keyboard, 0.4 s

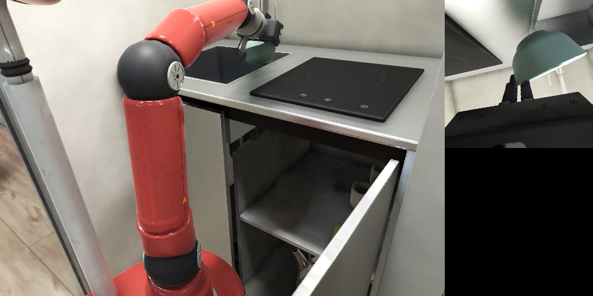R 136 201 958, 48 48 73, -83 -2 56, 8. Camera 1137, -3 50 87, 100 7 0

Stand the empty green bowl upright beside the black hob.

> d33 f20 s26 i3 e6 j10 x7
